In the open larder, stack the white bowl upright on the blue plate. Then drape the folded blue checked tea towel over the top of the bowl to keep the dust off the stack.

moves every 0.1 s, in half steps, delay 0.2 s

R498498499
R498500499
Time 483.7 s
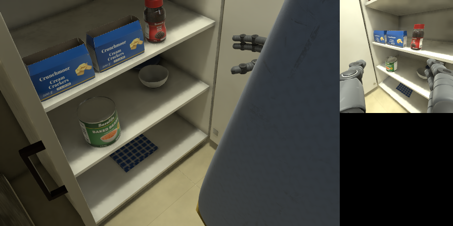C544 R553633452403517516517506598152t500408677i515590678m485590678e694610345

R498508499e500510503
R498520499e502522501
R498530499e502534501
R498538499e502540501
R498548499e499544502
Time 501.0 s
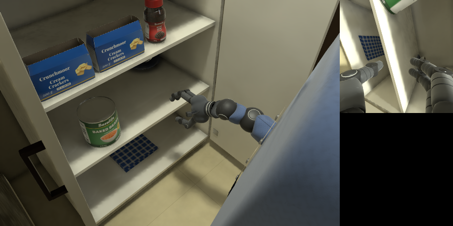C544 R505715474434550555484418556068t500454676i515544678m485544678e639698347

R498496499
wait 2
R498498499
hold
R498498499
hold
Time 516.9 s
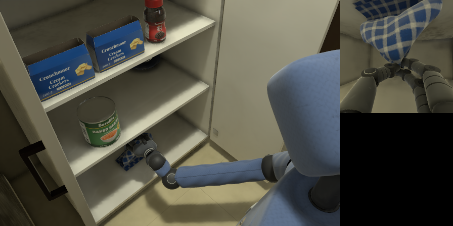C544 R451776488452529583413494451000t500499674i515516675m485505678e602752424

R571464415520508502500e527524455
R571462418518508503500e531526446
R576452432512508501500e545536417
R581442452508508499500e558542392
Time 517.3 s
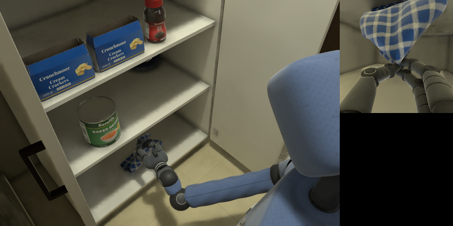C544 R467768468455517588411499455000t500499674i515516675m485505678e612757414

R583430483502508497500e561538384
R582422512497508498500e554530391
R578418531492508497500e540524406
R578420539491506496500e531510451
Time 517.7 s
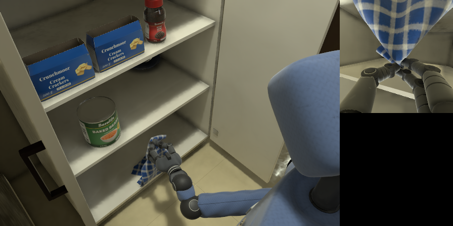C544 R484755464459518589409501458000t500499674i515516675m485505678e624764392

R576418542491506496500e521500488
R573420542491506496500e505504479
R570422540489506495500e491508479
R565428537489504495500e477512474
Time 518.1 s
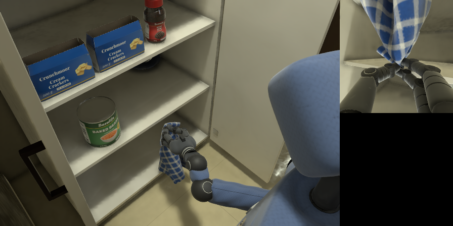C544 R498741471463526589408501461000t500499674i515516675m485505678e628765386

R552442530492504497500e466518466
R536460518495504497500e465516470
R519478508e478506486
hold
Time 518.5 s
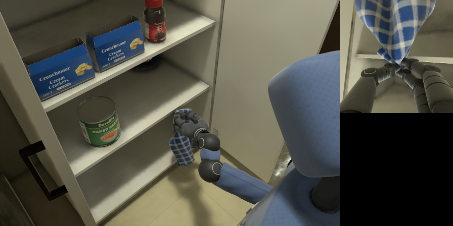C544 R511728479465534587407501463000t500499674i515516675m485505678e623768379

hold
hold
hold
hold
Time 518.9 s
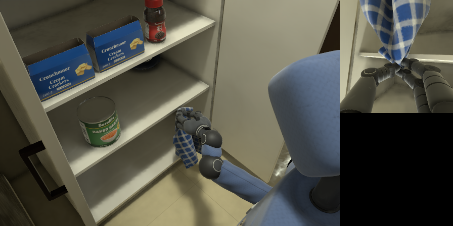C544 R512727479466534588407501464000t500499674i515516675m485505678e622769379

hold
hold
hold
hold
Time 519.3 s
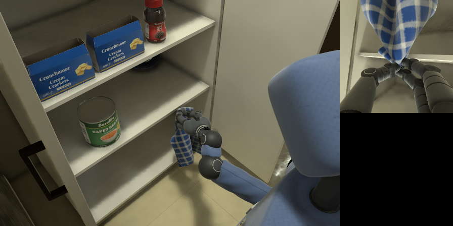C544 R512727479466534588407501464000t500499674i515516675m485505678e622769379

hold
hold
hold
hold
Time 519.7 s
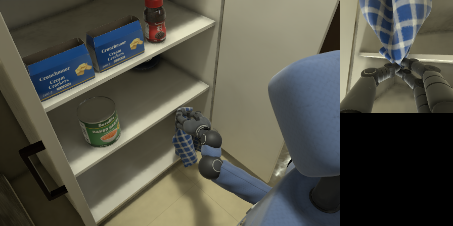C544 R512727479466534588407501464000t500499674i515516675m485505678e622769379

hold
hold
hold
hold
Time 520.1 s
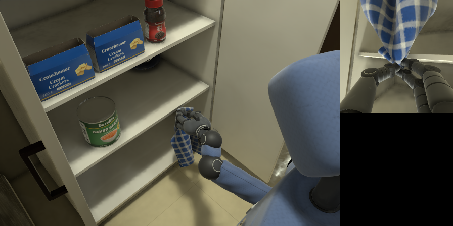C544 R512727479466534588407501464000t500499674i515516675m485505678e622769379

hold
hold
hold
hold
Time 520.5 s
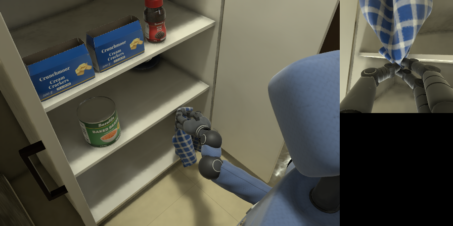C544 R512727479466534588407501464000t500499674i515516675m485505678e622769379

hold
hold
hold
hold
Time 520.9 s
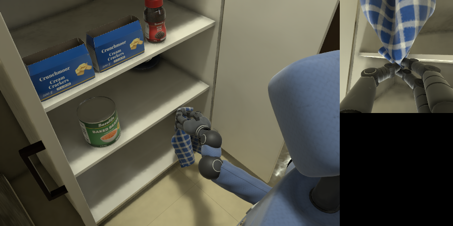C544 R512727479466534588407501464000t500499674i515516675m485505678e622769379

hold
hold
hold
hold
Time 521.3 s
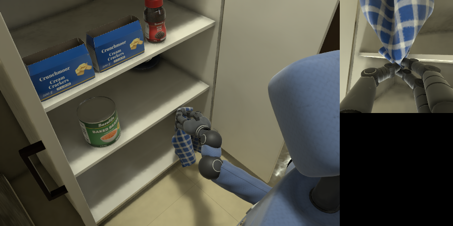C544 R512727479466534588407501464000t500499674i515516675m485505678e622769379

hold
hold
hold
hold
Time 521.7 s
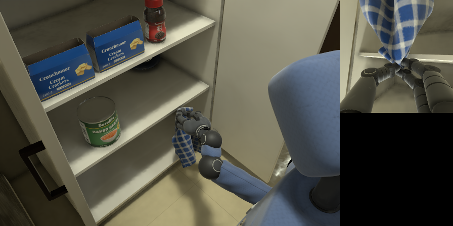C544 R512727479466534588407501464000t500499674i515516675m485505678e622769379

hold
hold
R497476515497500500500
R493456534494498498500e429508510
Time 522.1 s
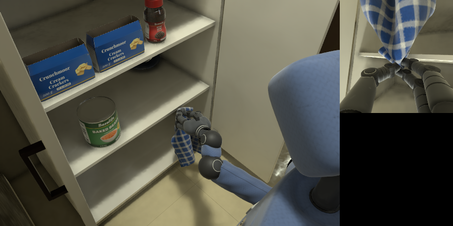C544 R512727479466534588407501464000t500499674i515516675m485505678e622769379

R487442552491498499500e387512510
R483442564491498499500e376502532
R474454575494500498500e409488562
R465474580496500499500e458478573
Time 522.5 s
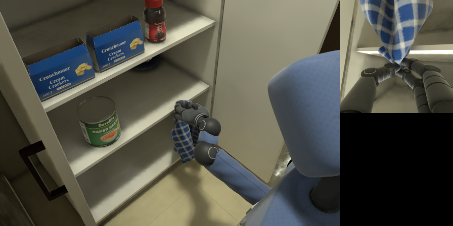C544 R509717489465539585407500462000t500499674i515516675m485505678e602770383

R461488582496500499500e486478564
R459494581
R457494580
R456494579500500500500e460494515
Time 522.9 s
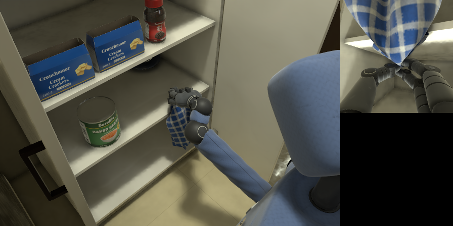C544 R502715507466542584407500463000t500499674i515516675m485505678e595766397

R455492581e438496505
R453494579500498500500e440494509
R455494581500498500500e443488514
R456494582e435486512
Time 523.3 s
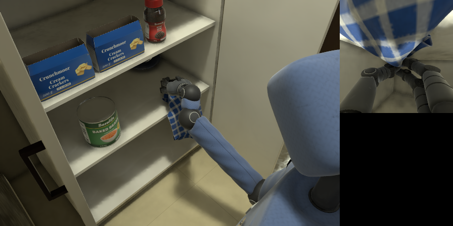C544 R492714525467544584407500463000t500499674i515516675m485505678e585763403

R455494581e423484508
R456496579500498500500e422482513
R456494579e425474522
R457490580499500502500e432468530
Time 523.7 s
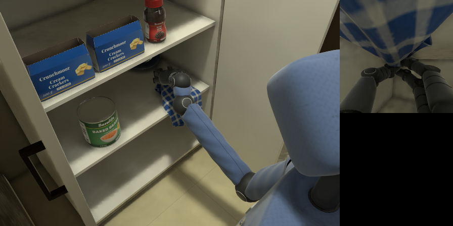C544 R483714542467545583407500463000t500499674i515516675m485505678e572758408

R458482576499500502500e437462536
R463470569498500499500e443458542
R467460563e449456547
R469454561498500499500e452452549
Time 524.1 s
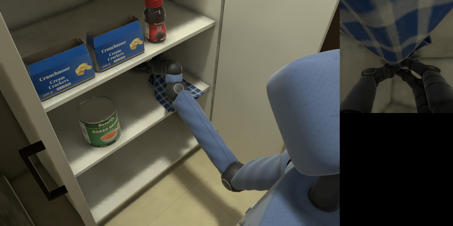C544 R476712557467546582407500463000t500499674i515516675m485505678e562753414

R469456561497500500500e453450548
R467462563
R463474565500498500500
R464484568
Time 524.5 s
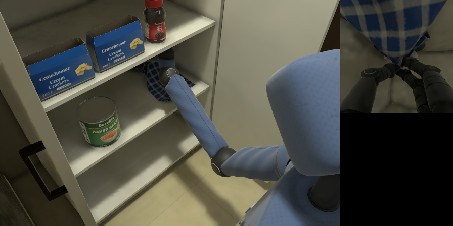C544 R468703572467548581407500463000t500499674i515516675m485505678e550740427

R464490568500500500500e455450532
R463492569
R461494568
R464494570t500524485
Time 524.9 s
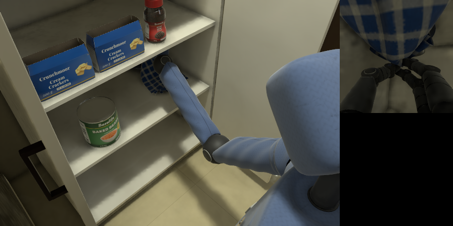C544 R462702585467549581407500463000t500499674i515516675m485505678e543732433

R465494569
R464494568e464434536
R466500564500498500500m500475487e464432536
R469506557497498498500
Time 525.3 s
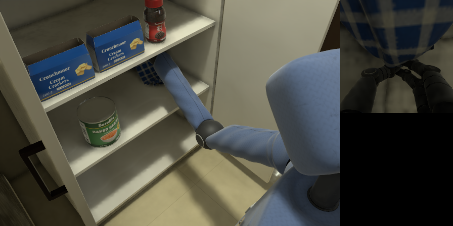C544 R454701600468549581407500463000t500499674i515516675m485505678e536719442

R476512551494500498500i500485494
R476514547492500497500
R478516541492500497500
R481514533494500498500
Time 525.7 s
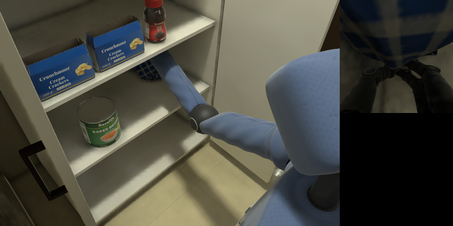C544 R447704614468553579407500463000t500499674i515516675m485505678e529701451

R488508521496500499500
R495502507
hold
hold
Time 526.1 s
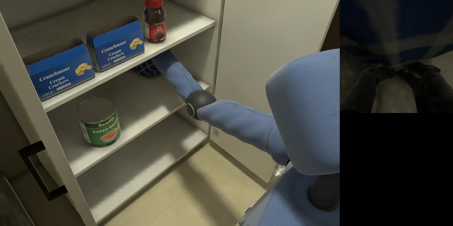C544 R445707619469556577407499463000t500499674i515516675m485505678e527691456

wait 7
Rt500523485i500486495m500476488
Rt500511492i500492498m500488493
Rt500489500i500502501m500507498
Rt500479502i500509503m500517500
Rt500475503i500512503m500519501
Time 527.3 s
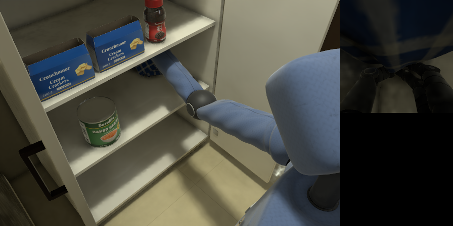C544 R445707619469556577407499463000t500497674i515515675m485506677e527692456

Rt500476503i500512503m500516502
Rt500490501i500508502
Rt500498500i500505501
R501490496503500500500t500498500i500508501m500508501
